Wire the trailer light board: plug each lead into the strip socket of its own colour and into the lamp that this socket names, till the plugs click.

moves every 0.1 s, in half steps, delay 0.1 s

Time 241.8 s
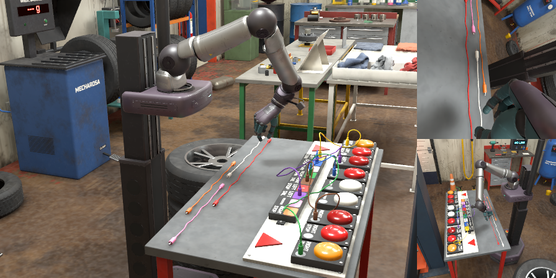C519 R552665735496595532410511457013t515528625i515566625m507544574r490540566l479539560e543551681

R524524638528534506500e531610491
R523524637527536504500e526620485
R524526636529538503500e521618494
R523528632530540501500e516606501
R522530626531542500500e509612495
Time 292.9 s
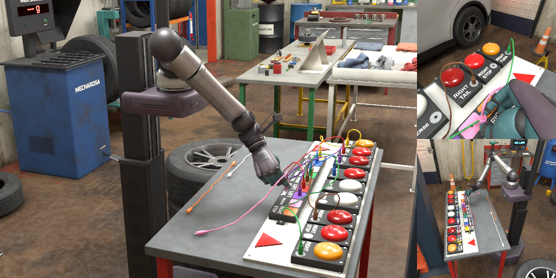C519 R557666618558581511506509401000t509537623i516557626m507545563r490543556l478542551e463563624

R503534501t509525490i505473487
R501522502495494496500t509521492i503477489e487542496
Rt508514496i503484494e495522498
Rt508512497i502487496
hold
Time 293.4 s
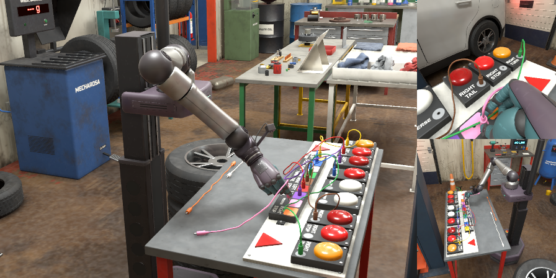C519 R558672617562578510514502401000t509536624i516556626m507545563r490543556l478542551e459572623

hold
Ri502486495
hold
hold
R499496503
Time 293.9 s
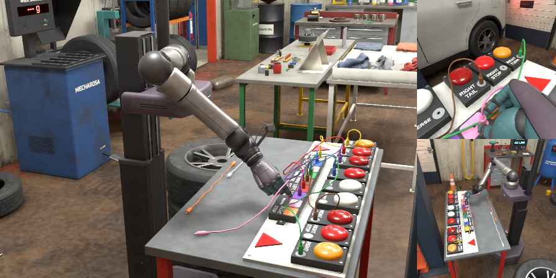C519 R558672617562578510514502401001t512535624i516556626m507545563r490543556l478542551e459572623

hold
hold
hold
R507498501498500501500
R516500501497500504500
R529502499498500505500
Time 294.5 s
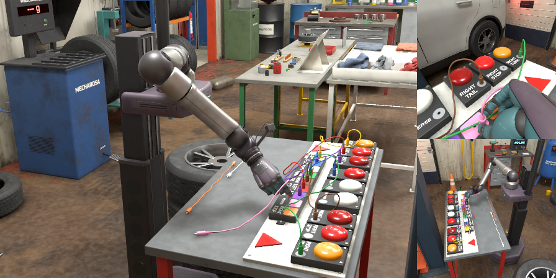C519 R559672617562578510514502401002t512535624i516556626m507545563r490543556l478542551e460572623

R533504499497500508500
R530506498497500508500
R525508501
R514510502
R505508502
